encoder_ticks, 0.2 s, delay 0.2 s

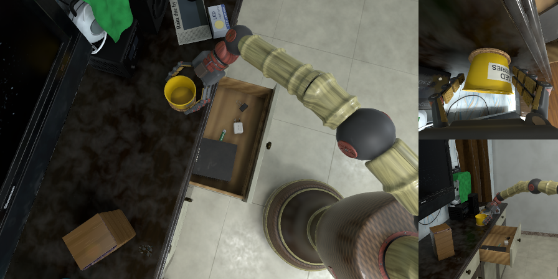R joints 80 58 24 35 56 65 -114, 380 -804 989, 77 -1 -64, -7 99 -11, 118. Torso joints 281. Camera 447 -476 1890, -9 -16 -98, -87 49 0
2962,2710,2317,2444,2686,2791,754,118,281

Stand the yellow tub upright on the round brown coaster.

2993,2658,2325,2473,2674,2822,750,132,281
